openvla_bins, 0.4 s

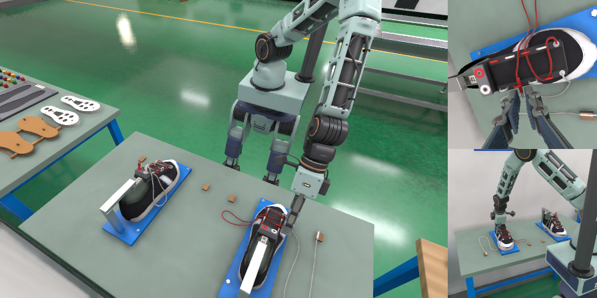R 178 212 607, -22 91 34, 40 -24 89, 12. Base. Camera 698, 2 -71 -71

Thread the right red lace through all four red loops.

127 128 129 128 128 128 0 128 128 128
